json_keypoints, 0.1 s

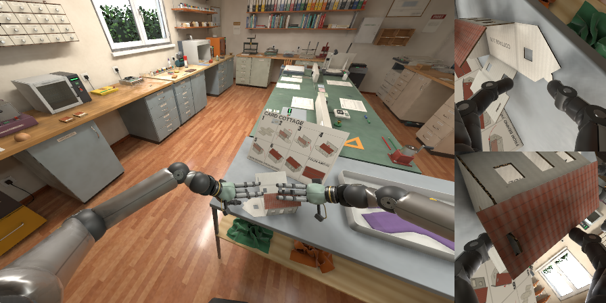R 551 -218 940, 39 72 -58, -42 69 59, 90, tips 0 -54 145, 23 102 129, 0 54 146, -23 102 129. L 516 -25 912, 20 -71 -67, -7 68 -73, 40, tips 0 30 145, 23 -101 130, 0 -28 146, -23 -101 130. Base. Camera 139 7 1498, 76 8 -64, 10 -100 0
{"right": {"points": [505.1, -304.4, 1008.8, 574.4, -255.8, 907.6, 528.3, -179.9, 971.9], "thumb": [0.0, -53.7, 144.9], "index": [23.0, 102.1, 129.2], "middle": [0.0, 53.7, 146.1], "ring": [-23.0, 102.1, 129.4]}, "left": {"points": [491.5, 60.1, 992.5, 513.6, -5.0, 889.8, 517.6, -45.4, 933.6], "thumb": [0.0, 29.7, 145.1], "index": [23.0, -101.3, 130.4], "middle": [0.0, -27.7, 146.5], "ring": [-23.0, -101.3, 130.4]}, "base": [0.0, 0.0, 0.000]}

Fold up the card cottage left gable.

{"right": {"points": [504.4, -303.5, 1006.6, 572.9, -254.2, 906.0, 528.1, -180.2, 968.1], "thumb": [0.0, -53.8, 144.4], "index": [23.0, 102.0, 129.1], "middle": [0.0, 50.2, 147.0], "ring": [-23.0, 101.8, 129.8]}, "left": {"points": [491.6, 60.3, 992.3, 513.6, -4.8, 889.4, 517.7, -45.4, 933.4], "thumb": [0.0, 29.7, 144.4], "index": [23.0, -103.3, 129.2], "middle": [0.0, -28.1, 146.7], "ring": [-23.0, -103.3, 129.2]}}
